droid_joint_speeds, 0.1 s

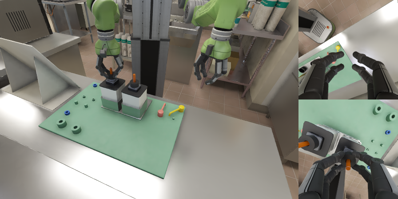R joints -4 -36 88 55 129 135 -139, 439 -173 1013, 0 0 -100, 5 -100 0, 16, tips 19 -15 146, 18 17 146, -18 16 146, -18 -16 145. L joints 2 -12 77 47 121 146 -23, 512 213 1052, 0 0 -100, 79 61 0, 21, tips 18 18 147, 18 -18 146, -18 -18 147, -18 18 147. Torso joints 839. Base. Camera 1013 -21 1353, -77 2 -64, 0 100 4

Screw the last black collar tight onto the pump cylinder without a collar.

[0.00, 0.13, -0.28, 0.25, -0.14, 0.19, 1.39, 1.00, 0.000, 0.000, 0.000, 0.000, 0.000, 0.000, 0.000, 0.000, 0.000, 0.000, 0.000, 0.000, 0.00, 0.00, 0.00, 0.00, 0.00, 0.00, 0.00, 0.83, 0.000, 0.000, 0.000, 0.000, 0.000, 0.000, 0.000, 0.000, 0.000, 0.000, 0.000, 0.000, 0.000, 0.000, 0.000, 0.00]
